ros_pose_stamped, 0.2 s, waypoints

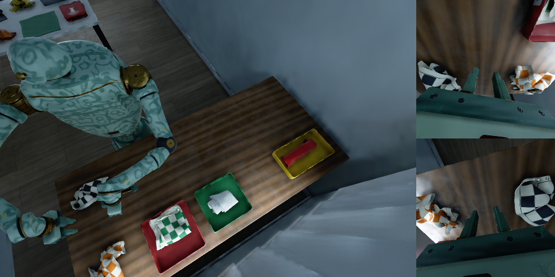R 595 -173 115, 3 14 -99, -96 -28 -7, 34. L 561 16 107, 14 -27 -95, 99 8 12, 32. Base. Camera 729 399 1005, -41 10 -91, 24 97 0
right_pose: {position: {x: 0.5953, y: -0.1728, z: 0.1149}, orientation: {x: -0.801, y: 0.595, z: 0.028, w: 0.065}}
right_gripper: {position: 0.0344}
left_pose: {position: {x: 0.5613, y: 0.0155, z: 0.1065}, orientation: {x: 0.676, y: 0.721, z: -0.052, w: 0.146}}
left_gripper: {position: 0.0323}
base: {forward: 0.0000, left: 0.0000, turn_left: 0.000}

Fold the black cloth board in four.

right_pose: {position: {x: 0.5792, y: -0.1883, z: 0.1173}, orientation: {x: -0.841, y: 0.539, z: 0.034, w: 0.041}}
left_pose: {position: {x: 0.5299, y: 0.0104, z: 0.1028}, orientation: {x: 0.661, y: 0.732, z: -0.086, w: 0.143}}
base: {forward: -0.0001, left: 0.0000, turn_left: 0.000}
